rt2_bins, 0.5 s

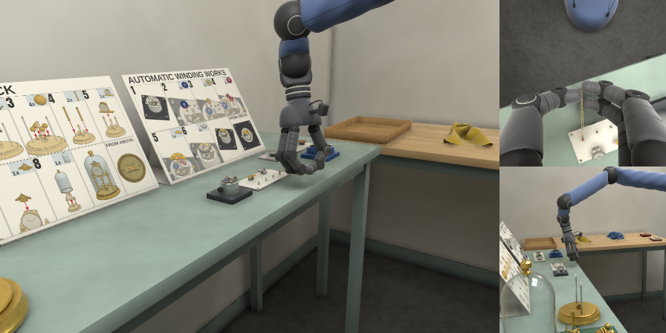R 797 -264 34, -26 11 -96, 20 98 6, 0, tips 0 -12 158, 15 6 160, -15 9 160. Base. Camera 256 433 314, 70 -66 -29, -69 -72 -2

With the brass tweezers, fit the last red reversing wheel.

0 126 159 158 129 128 140 255 128 128 128 128 128 128 128 128 128 128 128 128
